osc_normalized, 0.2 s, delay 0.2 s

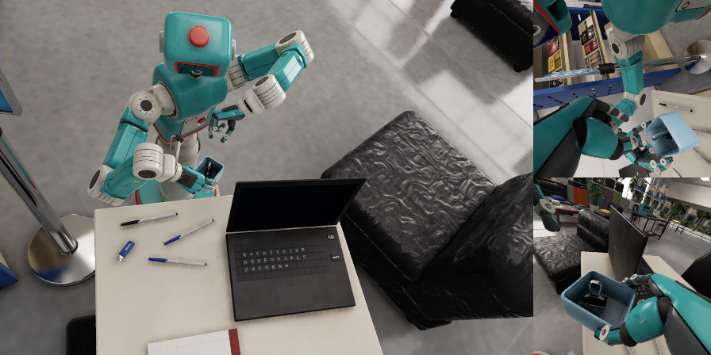R 330 -138 185, -21 54 -82, 93 37 1, 51, tips 9 1 82, 16 63 83, 4 62 82, -7 28 38, -14 27 34. L 284 -71 251, 36 -51 -78, 77 63 -5, 10, tips 10 -17 82, 10 -45 83, 4 -29 48, -6 -26 43, -14 -26 39. Camera 678 -427 994, -28 45 -85, 60 77 21

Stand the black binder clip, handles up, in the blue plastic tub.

[0.000, 0.000, 0.000, 0.000, 0.000, 0.000, -0.15, 0.000, 0.000, 0.000, 0.000, 0.000, 0.000, 0.000, 0.000, 0.000, 0.000, 0.000, 0.000, 0.000, 0.000, 0.000, -0.006, 0.009, 0.005, 0.000, 0.000, 0.000, 0.67, 0.000, 0.000, 0.000, 0.000, 0.000, 0.000, 0.000, 0.000, 0.000, 0.000, 0.000, 0.000, 0.000, 0.000, 0.000]
